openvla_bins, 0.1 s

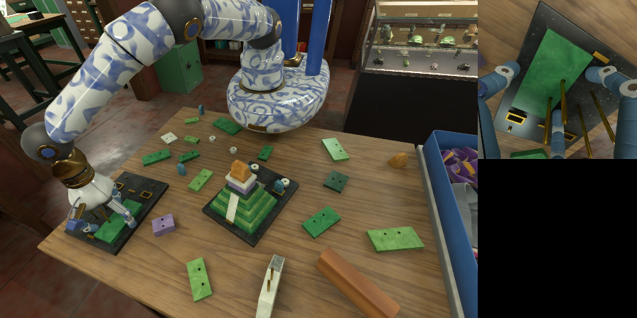R -324 148 584, 8 71 70, -93 -21 31, 86, tips 0 -60 147, 40 24 146, -40 24 146. Base. Camera 1318, -7 -72 -69

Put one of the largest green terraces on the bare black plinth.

128 126 126 128 128 128 165 128 130 129 130 129 128 128 128 128 128 128 128
